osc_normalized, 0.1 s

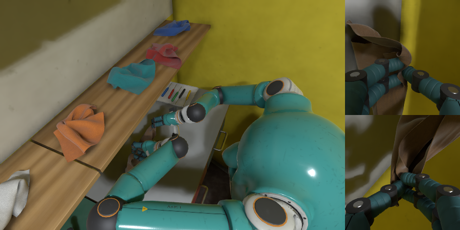R 515 -85 973, 81 1 -58, 41 70 58, 0, tips 0 -4 145, 12 6 147, -12 4 147. L 518 83 976, 82 0 -58, 58 0 82, 0, tips 0 8 144, 12 -6 146, -12 -6 146. Base. Camera 141 428 1659, 34 -61 -71, -91 -42 -7

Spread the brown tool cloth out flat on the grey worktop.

[-0.058, 0.000, -0.051, -0.004, 0.045, 0.000, 1.00, 0.000, 0.000, 0.000, 0.000, 0.000, 0.000, 0.000, 0.000, 0.000, -0.059, -0.001, -0.048, -0.004, 0.048, -0.001, 1.00, 0.000, 0.000, 0.000, 0.000, 0.000, 0.000, 0.000, 0.000, 0.000, 0.000, 0.000, 0.000]
